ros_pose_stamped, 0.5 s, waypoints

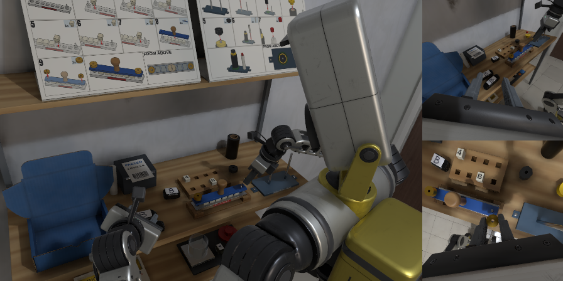R 404 -199 97, 36 12 -93, 30 -95 0, 25. L 369 233 212, 61 -65 -45, -79 -51 -34, 42. Base. Camera -123 526 774, 60 -60 -52, -66 -75 9
right_pose: {position: {x: 0.4036, y: -0.1989, z: 0.0971}, orientation: {x: -0.970, y: -0.149, z: -0.188, w: 0.031}}
right_gripper: {position: 0.0251}
left_pose: {position: {x: 0.3688, y: 0.2328, z: 0.2117}, orientation: {x: 0.700, y: -0.484, z: 0.514, w: 0.109}}
left_gripper: {position: 0.0420}
base: {forward: 0.0000, left: 0.0000, turn_left: 0.000}

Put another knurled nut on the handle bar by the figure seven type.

right_pose: {position: {x: 0.4040, y: -0.1993, z: 0.0960}, orientation: {x: -0.970, y: -0.148, z: -0.188, w: 0.032}}
right_gripper: {position: 0.0000}
left_pose: {position: {x: 0.4041, y: 0.1295, z: 0.1680}, orientation: {x: 0.625, y: -0.702, z: 0.334, w: 0.072}}
base: {forward: -0.0003, left: 0.0001, turn_left: 0.000}
